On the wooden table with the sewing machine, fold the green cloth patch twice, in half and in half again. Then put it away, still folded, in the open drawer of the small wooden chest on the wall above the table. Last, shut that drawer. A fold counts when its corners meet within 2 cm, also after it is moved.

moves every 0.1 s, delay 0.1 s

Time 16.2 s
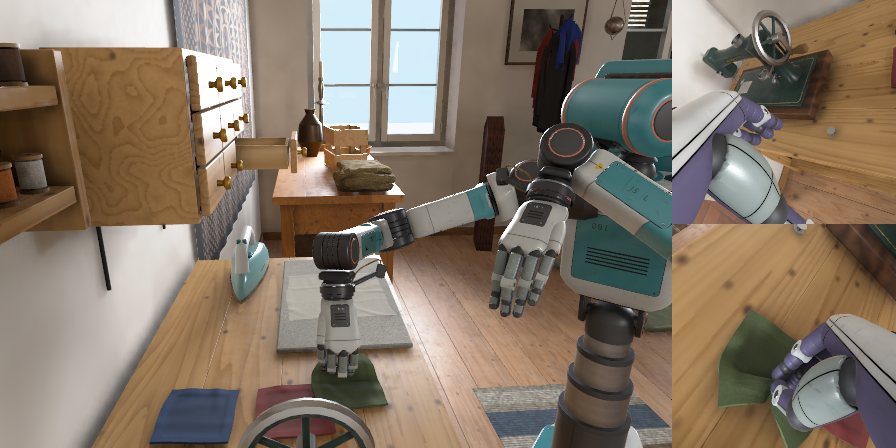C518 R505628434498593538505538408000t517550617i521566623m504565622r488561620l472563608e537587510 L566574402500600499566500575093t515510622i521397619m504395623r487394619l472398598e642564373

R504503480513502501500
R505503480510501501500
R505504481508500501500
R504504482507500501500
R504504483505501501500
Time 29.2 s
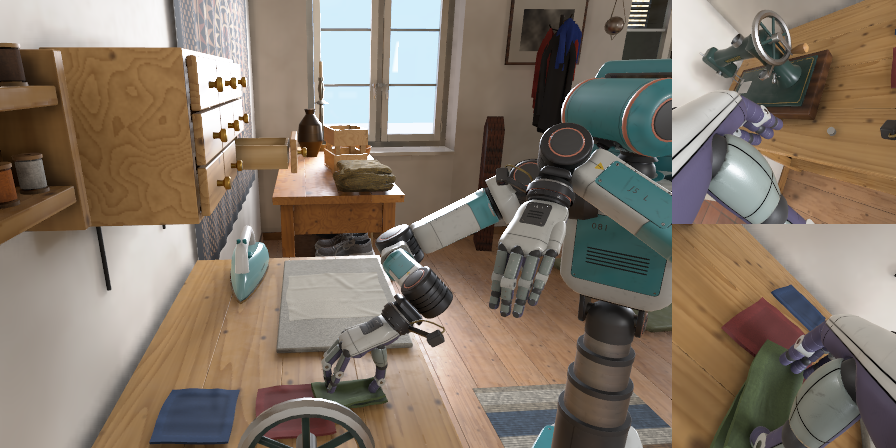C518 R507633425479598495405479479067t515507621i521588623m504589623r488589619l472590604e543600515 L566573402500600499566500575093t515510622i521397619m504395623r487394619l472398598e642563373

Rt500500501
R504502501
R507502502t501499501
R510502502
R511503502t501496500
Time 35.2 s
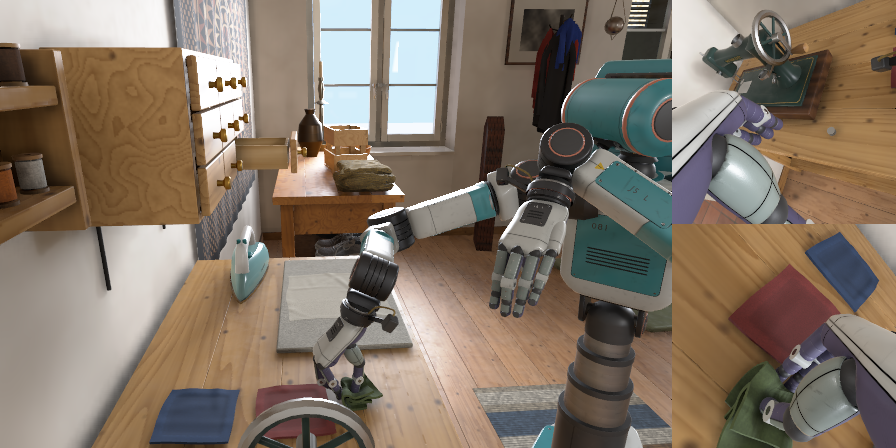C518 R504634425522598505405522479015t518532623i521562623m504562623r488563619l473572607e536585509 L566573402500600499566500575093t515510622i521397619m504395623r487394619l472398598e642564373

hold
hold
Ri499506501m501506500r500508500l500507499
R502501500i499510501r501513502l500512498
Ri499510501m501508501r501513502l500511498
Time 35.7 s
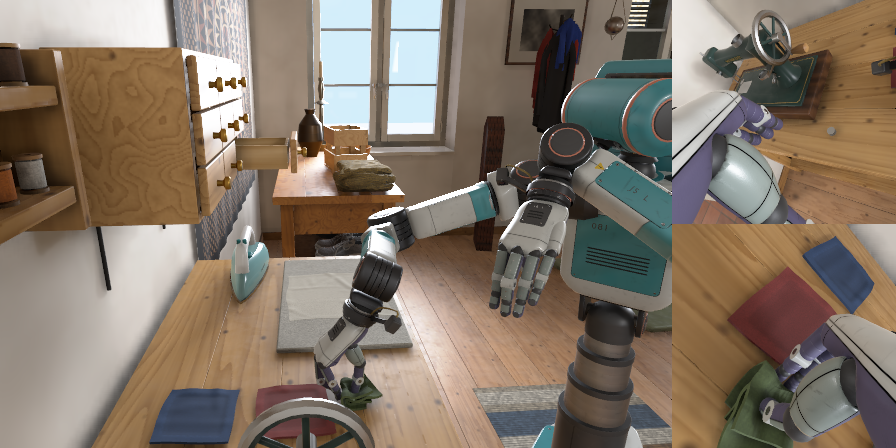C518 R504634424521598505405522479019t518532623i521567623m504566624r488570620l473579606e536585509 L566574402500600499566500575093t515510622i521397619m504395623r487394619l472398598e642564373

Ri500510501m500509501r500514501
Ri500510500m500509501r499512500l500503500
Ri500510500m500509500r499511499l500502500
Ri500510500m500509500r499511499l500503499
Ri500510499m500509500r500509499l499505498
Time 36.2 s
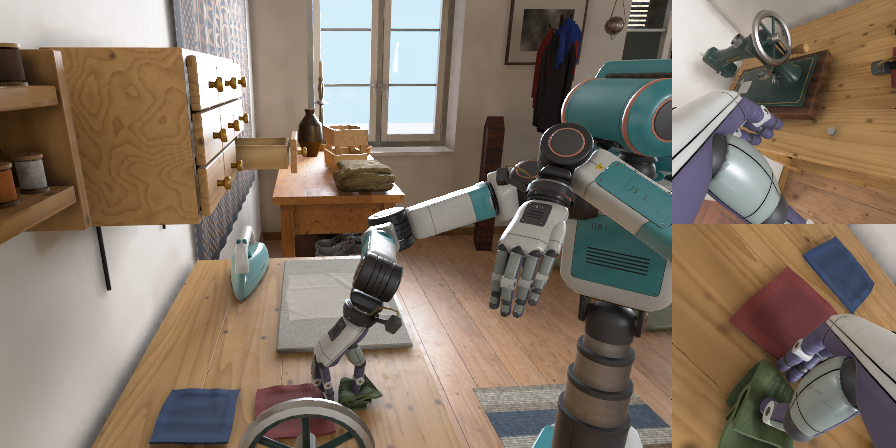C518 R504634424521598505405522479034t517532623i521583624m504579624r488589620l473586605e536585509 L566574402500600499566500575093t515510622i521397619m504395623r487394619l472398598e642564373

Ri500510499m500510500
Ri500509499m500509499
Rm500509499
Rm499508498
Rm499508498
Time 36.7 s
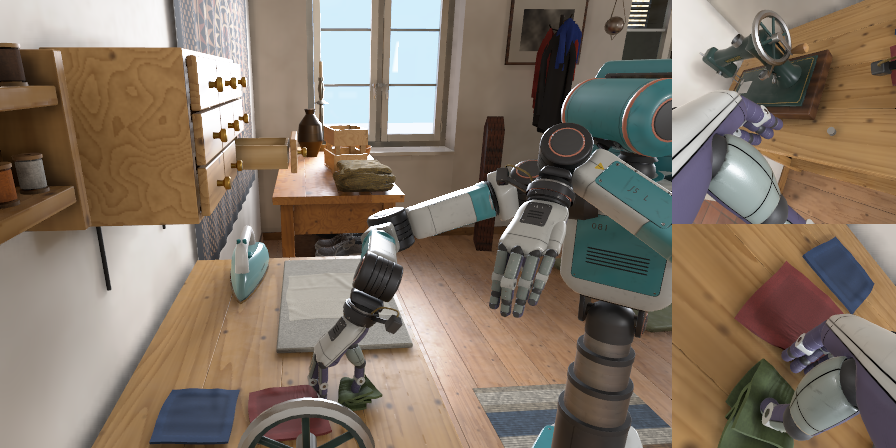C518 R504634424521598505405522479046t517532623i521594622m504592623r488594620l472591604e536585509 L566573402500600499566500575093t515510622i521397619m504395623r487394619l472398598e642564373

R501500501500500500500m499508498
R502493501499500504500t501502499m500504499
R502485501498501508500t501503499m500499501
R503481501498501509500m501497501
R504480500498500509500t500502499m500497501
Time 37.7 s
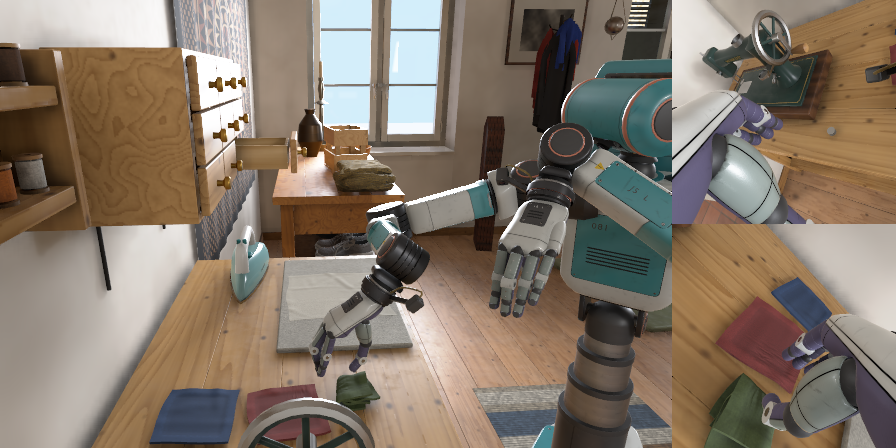C518 R504622425500600500402500479044t518536621i521595622m504595623r488594620l472591604e536583512 L566574402500600499566500575093t515510622i521397619m504395623r487394619l472398598e642564373

hold
Rt497479502
Rt496468502
Rt496468501
Rt497478499
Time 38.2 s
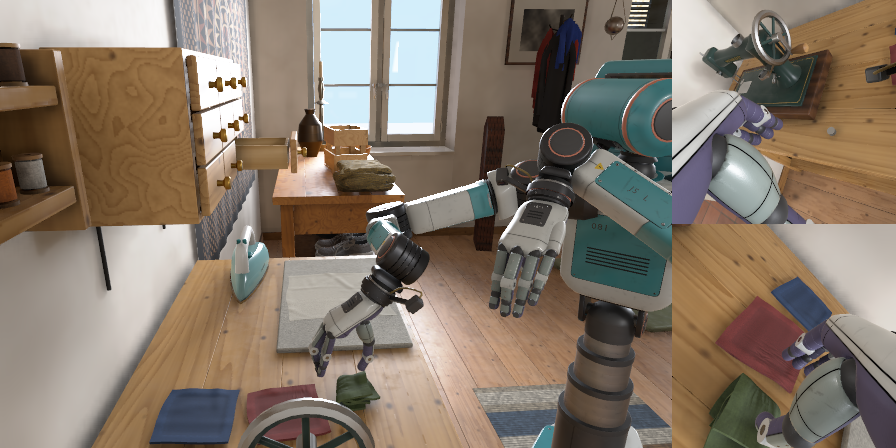C518 R504622425500600500402500479072t514508623i521595622m504595623r488594620l472591604e536583512 L566574402500600499566500575093t515510622i521397619m504395623r487394619l472398598e642564373

Rt498487499
hold
hold
Rt500499500
hold
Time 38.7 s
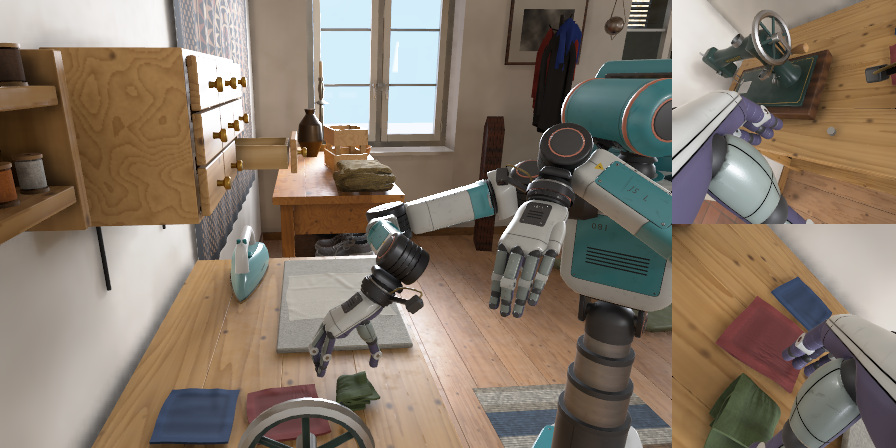C518 R504622425500600500402500479084t512496622i521595622m504595623r488594620l472591604e536583512 L566574402500600499566500575093t515510622i521397619m504395623r487394619l472398598e642564373

hold
R507509499
R511519498
R511522497
R509519498
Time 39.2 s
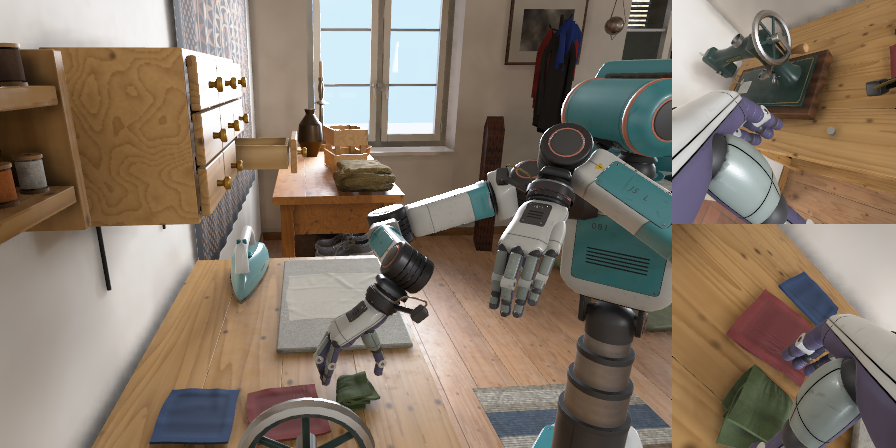C518 R507628424500600500402500479085t513495622i521595622m504595623r488594620l472591604e536586512 L566574402501600500566500575093t515510622i521397619m504395623r487394619l472398598e642564373

R507516499
R504514500
R502514500
R501512500
R501507500
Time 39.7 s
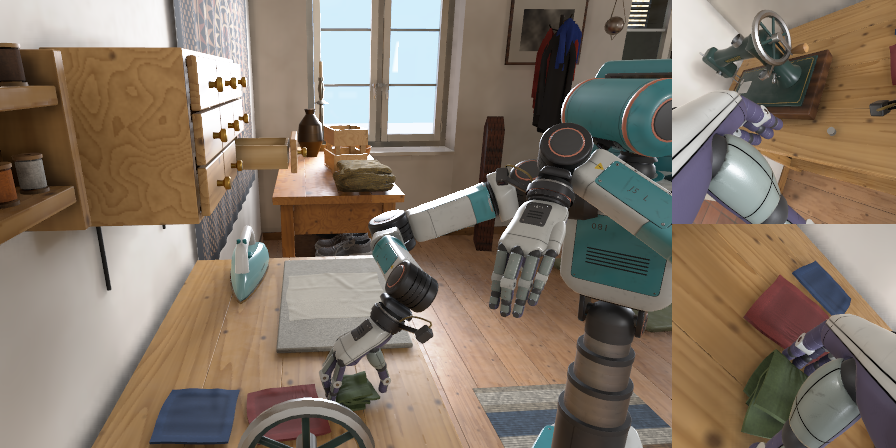C518 R509636424500600500402500479085t513495622i521595622m504595623r488594620l472591604e538589512 L566574402500600499566500575093t515510622i521397619m504395623r487394619l472398598e642564373

hold
hold
R501501499t502503500i500497501m500496500r500498500l500497501
R500501499t503506500i500493501m500493500r500495500l500496501
R500500499t502509500i500490501m500490500r500491500
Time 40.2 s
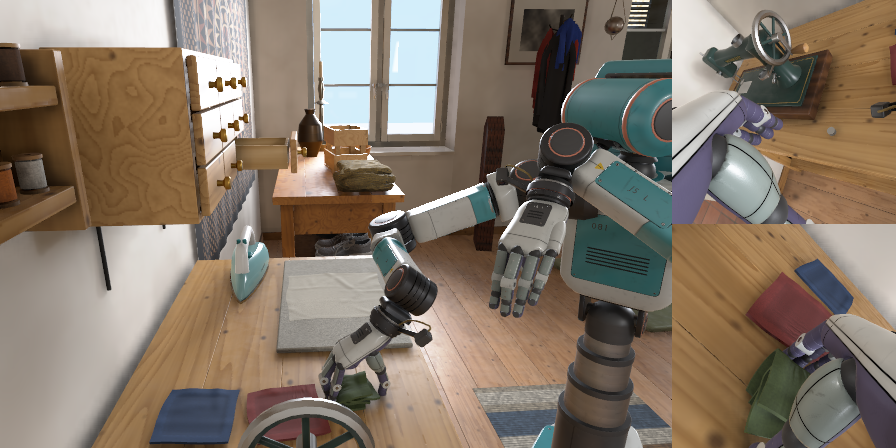C518 R508636423500600500402500479080t514497622i521592622m504592623r488592620l472588605e538589512 L566573402500600499566500575093t515510622i521397619m504395623r487394619l472398598e642564373

R499500499t501511500i500496501m500495500r500497500
R499499498500500499500t501511500i500496500m500495500r500497500l500501500
R499499498t501506500i500494500m500498500r500495500l500500501
R499499499500500499500t501516499i500487500m500494500r500492500l500496501
R499499499t502528496i500480499m500490499r500491500l500492502
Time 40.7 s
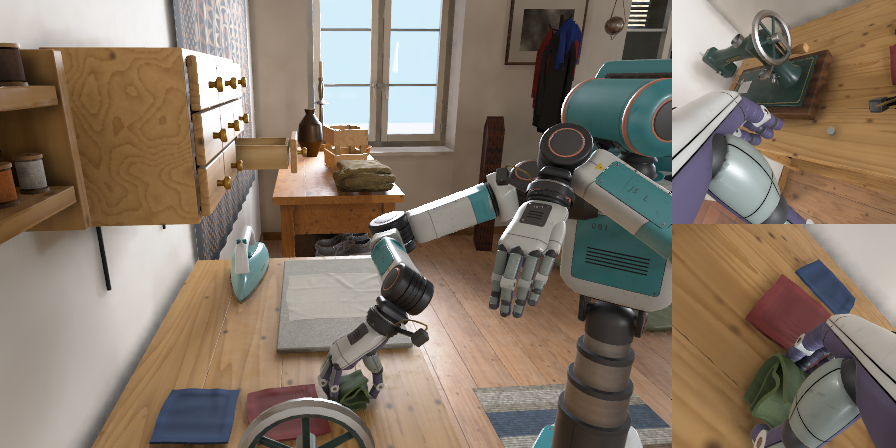C518 R507636423502600500402502479055t515512622i521580623m504584623r488583620l472586605e538589511 L566574402501600500566500575093t515510622i521397619m504395623r487394619l472398598e642564373

R499499499501500499500t501525495i500483498m500490498r500492500l500491502
R500499499t500510497i500491498m500492499r500492500l500491502
Rt499496501i500499500r500492499l501492501
Rt499490503i500503501m500498501l501494501
Rt499493502i500500501m500497501r500494500l500494500
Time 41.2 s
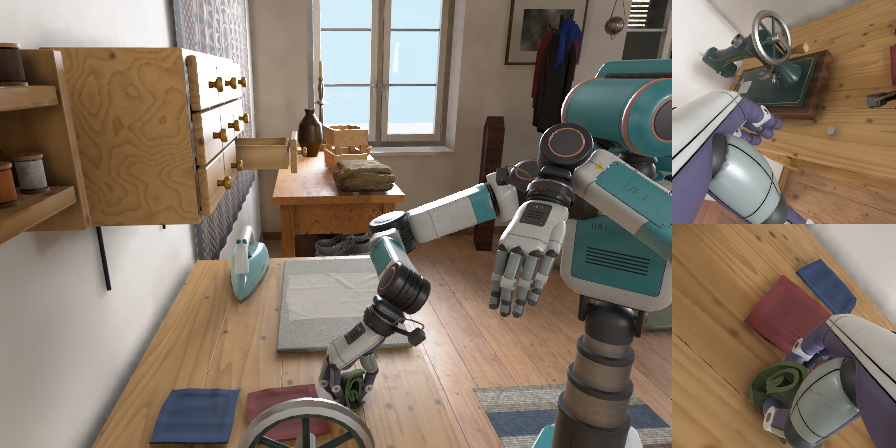C518 R506636422503600501402503479026t516528620i521566622m504573622r488571619l473573608e537589510 L566574402500600499566500575093t515510622i521397619m504395623r487394619l472398598e642564373

R501500500i500498500m500496501r500493500l500493500
Rt500498500i500498500r500494500l500494500
Rr500495500l500495500
Rt500498501m500499500
Rm500499500r500498500
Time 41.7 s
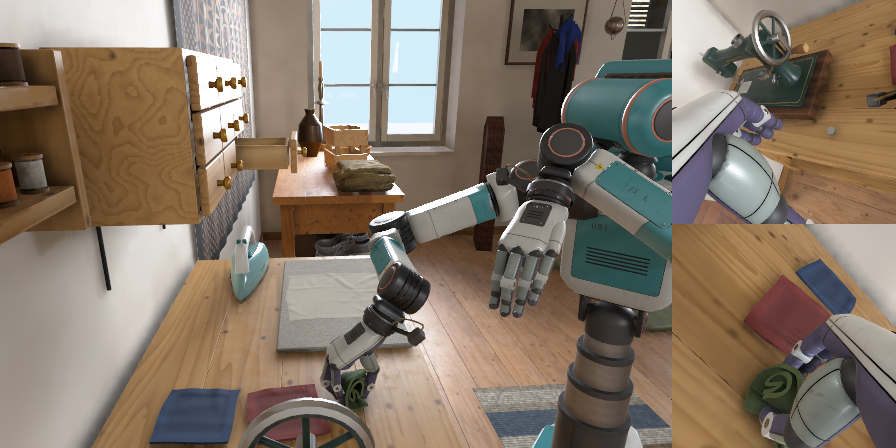C518 R506636422503600501402503479028t515524621i521565622m504569623r488563619l472565608e537589510 L566574402500600499566500575093t515510622i521397619m504395623r487394619l472398598e642564373

hold
Rm500499500r500499500l500499500
Rt499490500i500508500m500509500r500507500l500510500
Ri500514501m500511501r501509501l500512500
Ri500514501m500512501r501513502l501512499
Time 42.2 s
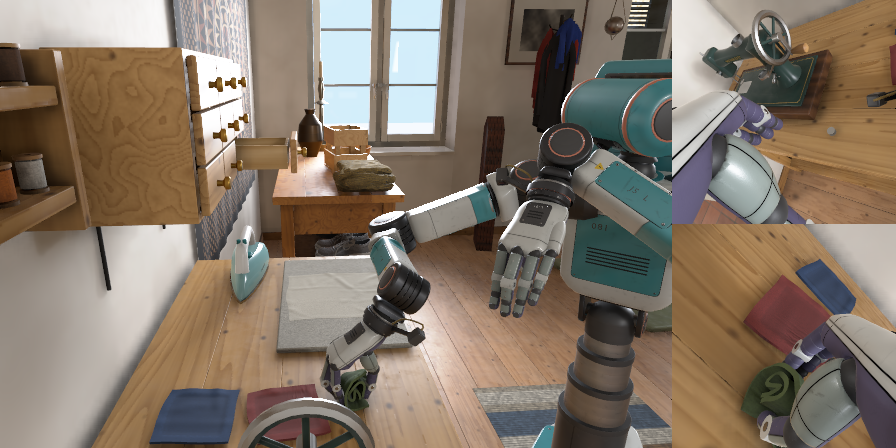C518 R506636422503600501402503479043t515516622i521572623m504575623r488568620l472572608e537589510 L566574402500600499566500575093t515510622i521397619m504395623r487394619l472398598e642564373

Ri500514500m500512501r500513501l502510498
Ri500512499m500511500r500513501l501509498
Ri500510499m500511499r499511500l500508498
Rm500508499r499511499l499508498
Rr499509498l499508498
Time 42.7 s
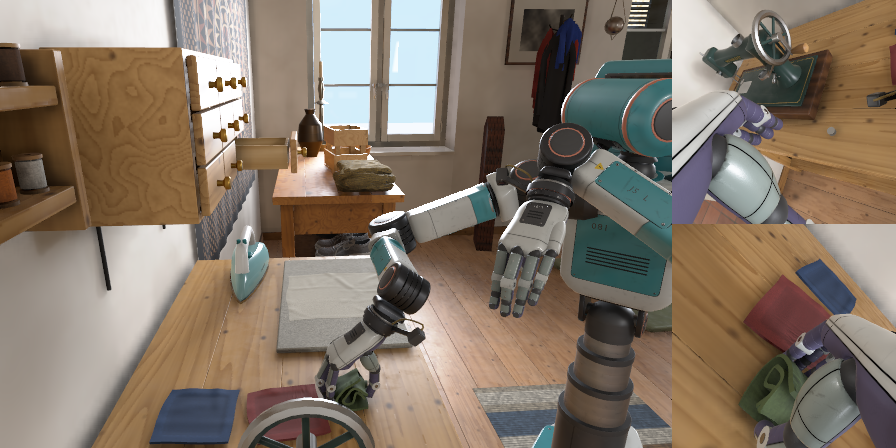C518 R506636422503600501402503479063t514512622i521590622m504592623r488586621l473586605e537589510 L566574402500600499566500575093t515510622i521397619m504395623r487394619l472398598e642564373

Ri500502500r500508498
Ri500502500
Ri500502499
hold
hold
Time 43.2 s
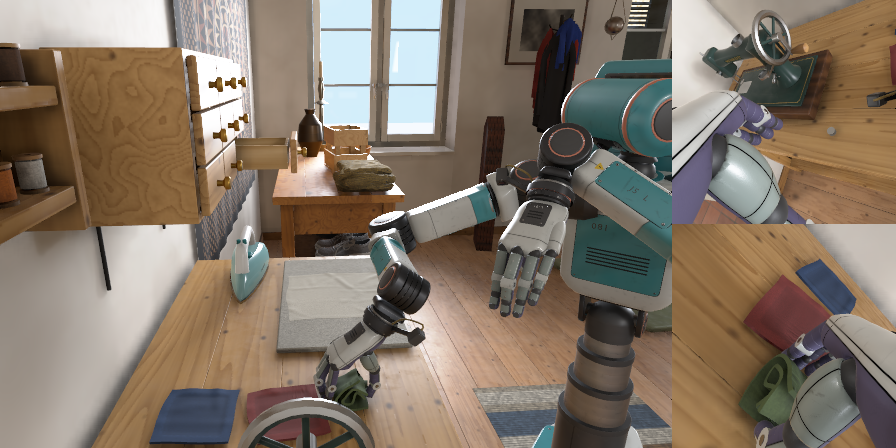C518 R506636422503600501402503479066t514512622i521593622m504594623r488594619l472591604e537589510 L566574402500600499566500575093t515510622i521397619m504395623r487394619l472398598e642564373

Rt498490500
hold
hold
hold
hold
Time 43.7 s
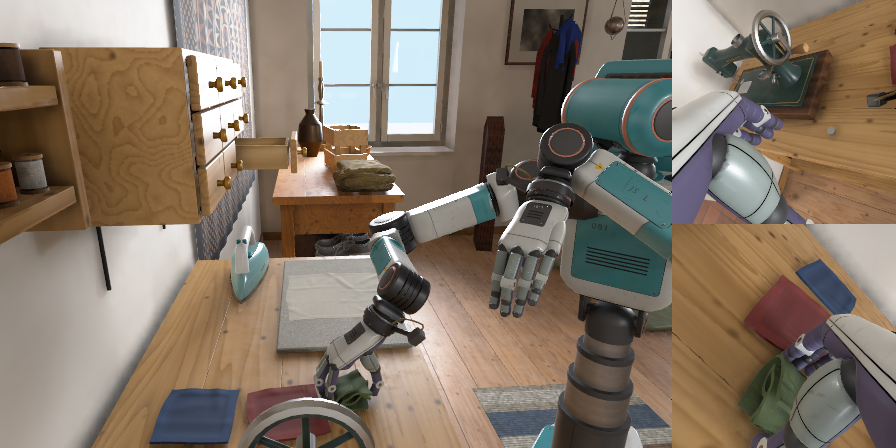C518 R506636422503600501402503479076t512503622i521593622m504594623r488594619l472591604e537589510 L566574402500600499566500575093t515510622i521397619m504395623r487394619l472398598e642564373

Rt500499500
hold
hold
hold
R502493500
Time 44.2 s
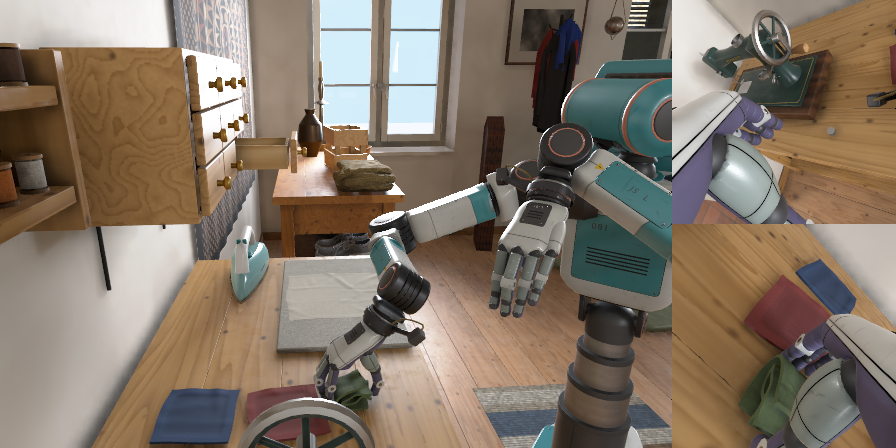C518 R506636422503600501402503479076t512502622i521593622m504594623r488594619l472591604e537589510 L566574402500600499566500575093t515510622i521397619m504395623r487394619l472398598e642564373

R502485501
R502481502
R501481502500500501500
R499478505499500502500
R498476507499500503500
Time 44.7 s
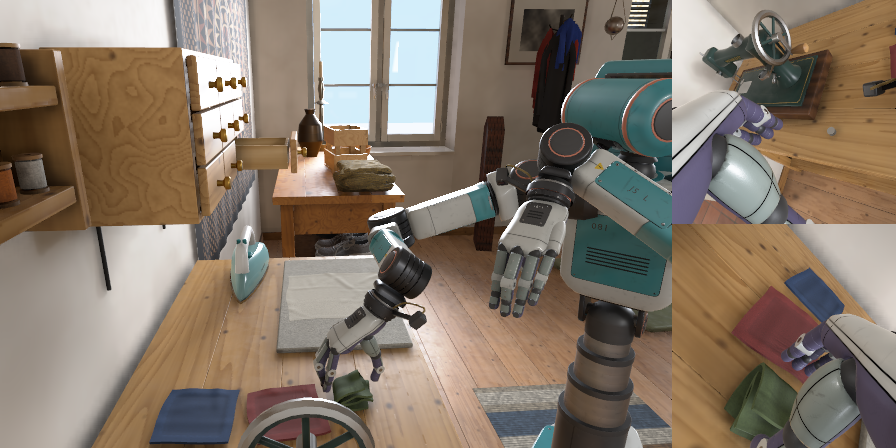C518 R506626424502600500402501479076t512502622i521593622m504594623r488594619l472591604e536585511 L566574402501600500566500575093t515510622i521397619m504395623r487394619l472398598e642564373

R499484505
hold
hold
R502500500
Rt501506500i500495501m500508500r500502501l500507497
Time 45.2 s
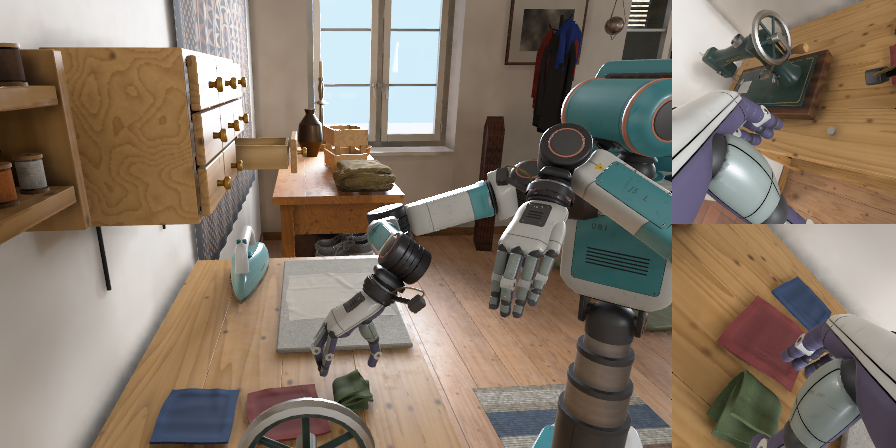C518 R505622425500600500402500479076t512502622i521593622m504594623r488594619l472591604e536584512 L566574402501600500566500575093t515510622i521397619m504395623r487394619l472398598e642564373

Rt502514502i501486502m500514498r499509498
Rt502514502m501514498r498513497l498505498
Rt501511501i500486501m501514497r498513496l497504498
Rt501505500m500514496r498513495l497504498
Rm500513495r499513494l498504498
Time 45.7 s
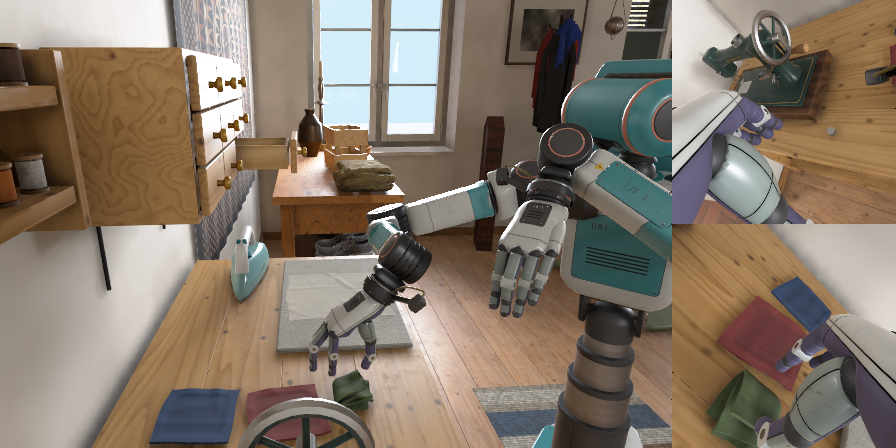C518 R505621425500600500402500479062t514517623i521575624m505614620r486610615l470600600e536584512 L566574402500600499566500575093t515510622i521397619m504395623r487394619l472398598e642564373

Rm500513494r499512494l499504498
Rt500501500m500513494r499512493l499504497
Rm500511494r499512492l499504497
Rm500509495r499509493l499504497
Rm500507496r500506495l499504497
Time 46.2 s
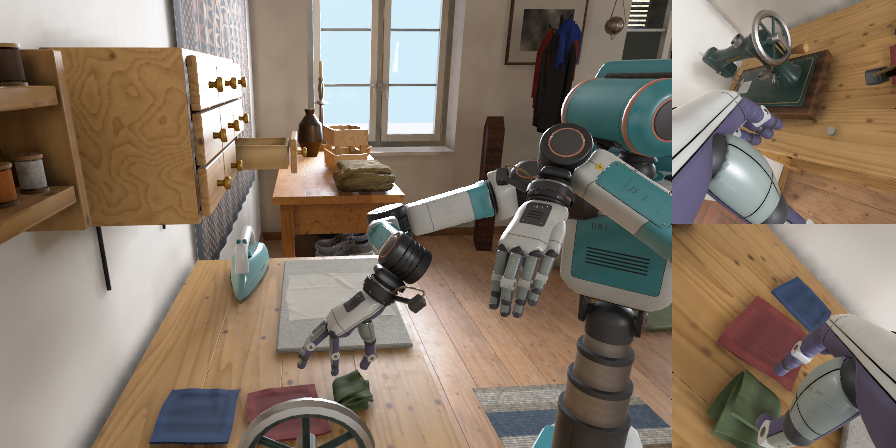C518 R505621425500600500402500479070t514518623i521573624m504633611r484630604l468606596e536584512 L566574402500600499566500575093t515510622i521397619m504395623r487394619l472398598e642564373

Rm500505497r500504497l499504497
Rm500505497r500502499l499504497
R502500500500498500500m500505497r500502499l499503497
R506502499500492500500m500504497r500502498l499503497e500497509
R511504498500486500500l499503497e500496514
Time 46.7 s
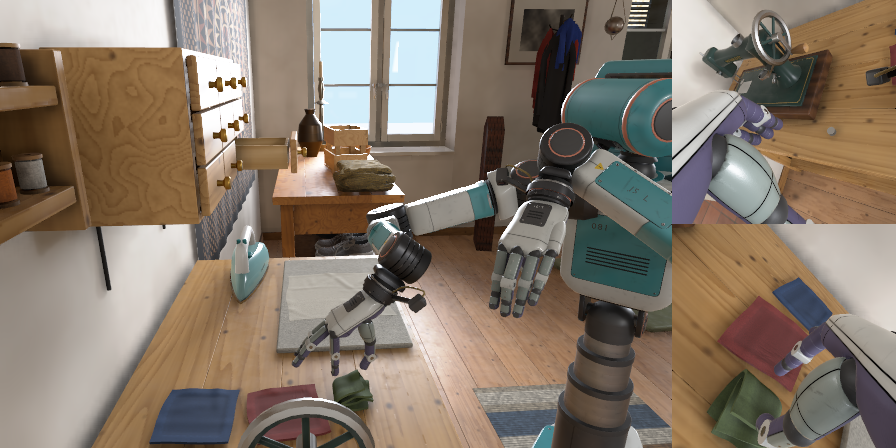C518 R505622425500600500403500476074t514518623i521573624m504641606r484634601l466611592e536584513 L566574402500600500566500575093t515510622i521397619m504395623r487394619l472398598e642564373

R513504498500483500500t500499500l499503497
R513505498500482500500l499503497
R513505498500482500500t500498500l499503497
R513505498500482500500t499497500l499503497
R512505498500482500500t499497500l499502497
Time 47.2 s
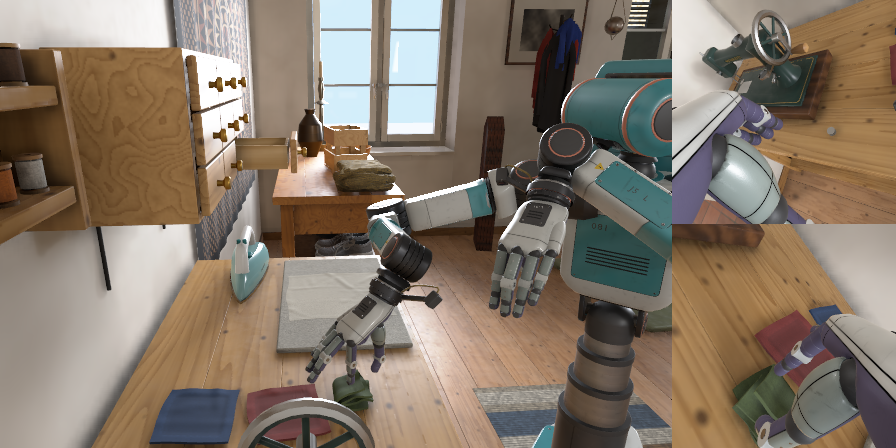C518 R512624423500600500418500443077t514516623i521573624m504642605r484635599l464616587e536582520 L566574402501600500566500575093t515510622i521397619m504395623r487394619l472398598e642564373

R510507499500484500500t499496500
R507511499500491500500t500496500
R505514500500497500500t500496500
R503516500t499496500
R502516500t499496501
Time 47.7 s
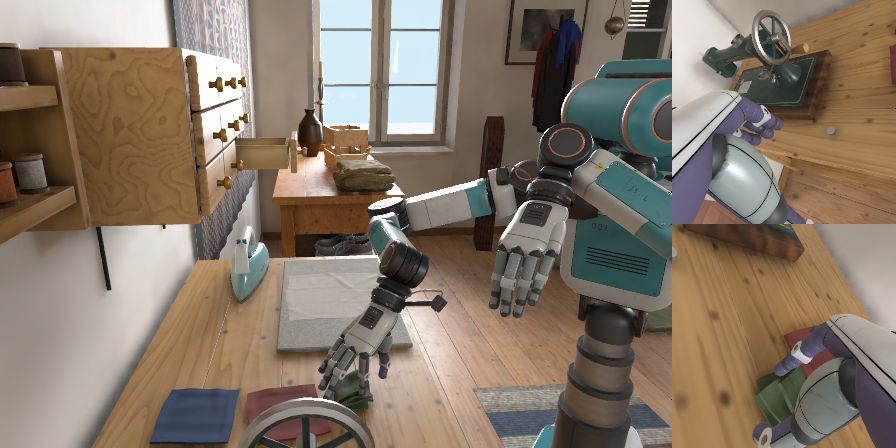C518 R515631423500600500428500431083t513510623i521573624m504642605r484635599l464618585e537584523 L566574402500600500566500575093t515510622i521397619m504395623r487394619l472398598e642564373

R501515500t499495501
R501514500t499495501
R502509500t499494500
R502503500t499493500
Rt499494500
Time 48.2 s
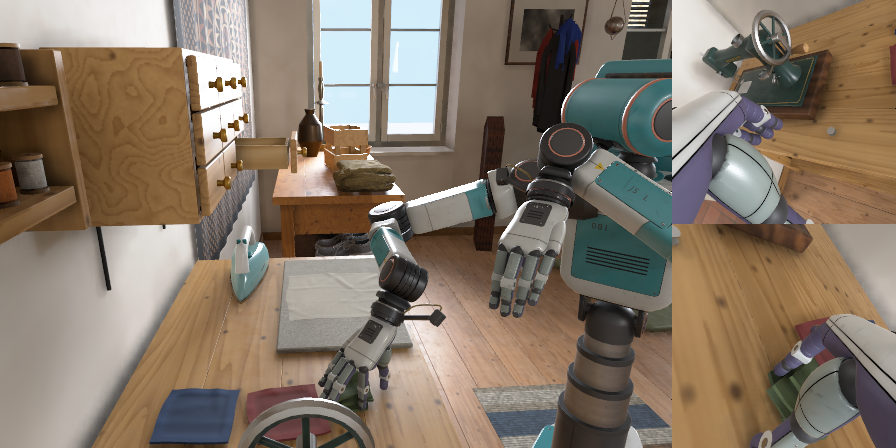C518 R515636423500600500428500431090t512502624i521573624m504642605r484635599l464618585e538586523 L566573402500600499566500575093t515510622i521397619m504395623r487394619l472398598e642564373

hold
Rt499487495
Rt499491497
Rt500500498
Rt500501501
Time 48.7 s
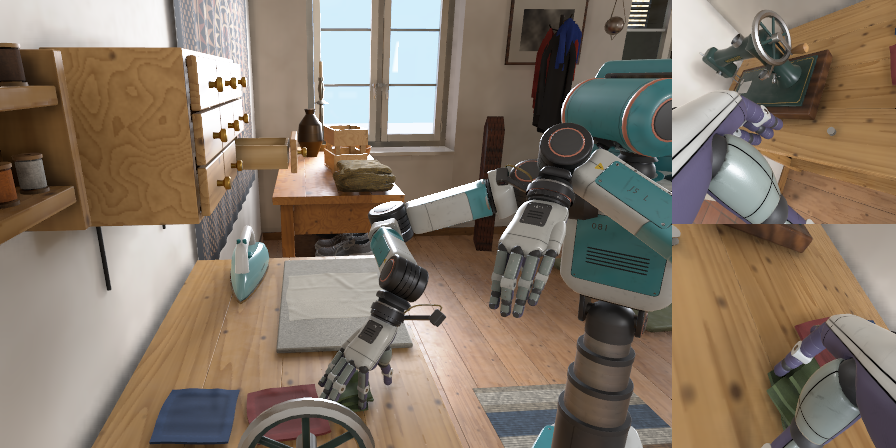C518 R515636423500600500428500431093t510490621i521573624m504642605r484635599l464618585e538586523 L566574402500600499566500575093t515510622i521397619m504395623r487394619l472398598e642564373

Rt501513504
Rt504515505
Rt502514504
Rt501509502
Rt494502500
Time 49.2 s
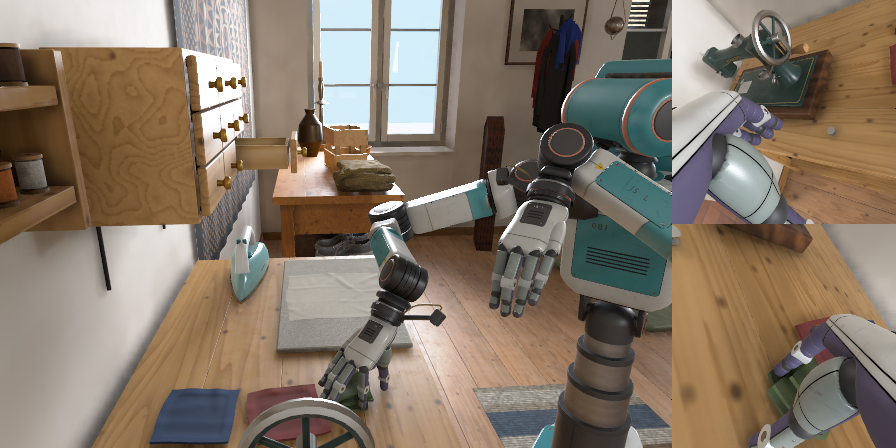C518 R515636423500600500428500431088t513505626i521573624m504642605r484635599l464618585e538586523 L566573402500600499566500575093t515510622i521397619m504395623r487394619l472398598e642564373

Rt492495498
Rt492491497
hold
hold
Rt507494498
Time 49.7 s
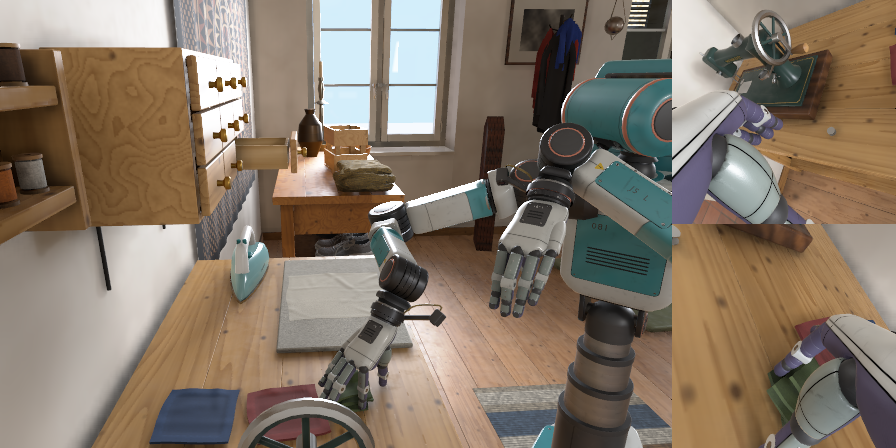C518 R515636423500600500428500431093t504497624i521573624m504642605r484635599l464618585e538586523 L566574402500600499566500575093t515510622i521397619m504395623r487394619l472398598e642564373

Rt509498499
Rt508499499
Rt504502499
Rt502501499
Rt503501499
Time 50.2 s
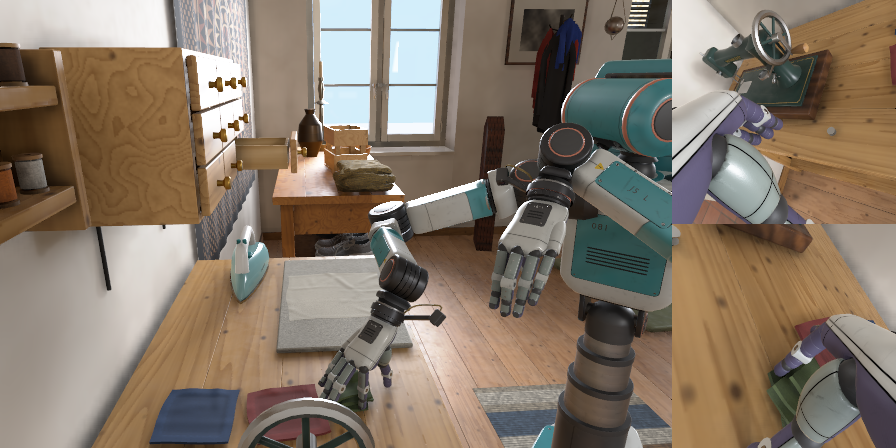C518 R515636423500600500428500431093t514496622i521573624m504642605r484635599l464618585e538586523 L566574402500600499566500575093t515510622i521397619m504395623r487394619l472398598e642564373

Rt503500500
Rt503500500
Rt503500500
Rt503500500
Rt503500500
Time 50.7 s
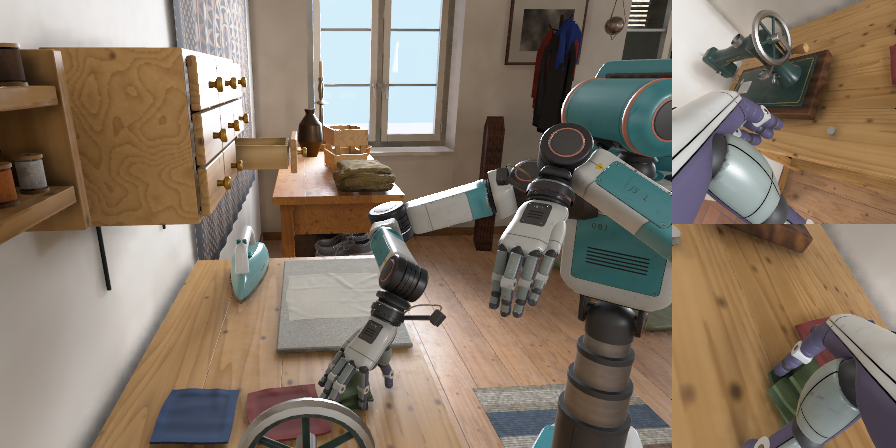C518 R515636423500600500428500431093t519496622i521573624m504642605r484635599l464618585e538586523 L566574402500600499566500575093t515510622i521397619m504395623r487394619l472398598e642564373

hold
R502500500
R502493500
R502485499t501500500
R502480499
